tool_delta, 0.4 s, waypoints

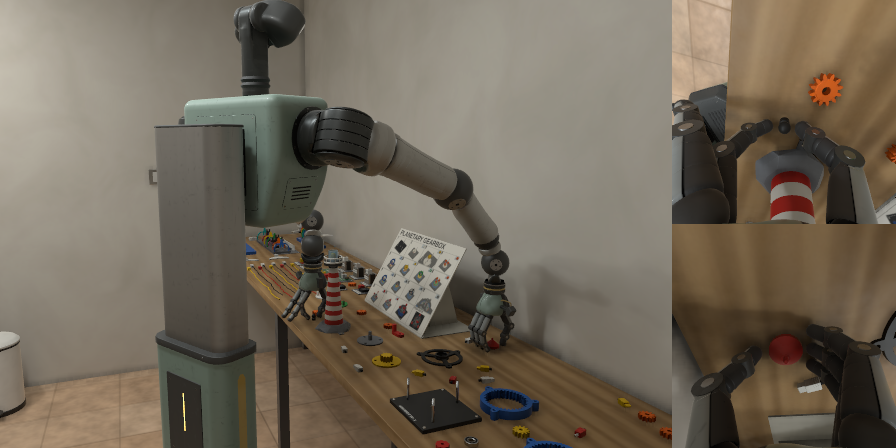R 444 584 1529, 0 100 -1, -93 0 -36, 51, tips 0 -35 145, 23 34 147, 0 34 147, -23 34 147. L -79 581 1788, 0 100 0, 85 0 53, 25, tips 0 22 145, 23 -97 134, 0 -21 147, -23 -99 133. Base. Camera 602, 0 15 99, 100 1 0

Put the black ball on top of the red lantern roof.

R501500503499499500482t500510500i500490500m500490500r500490500 L499501501500500500490t500495500i500495495m500506500r500496496 B500500500
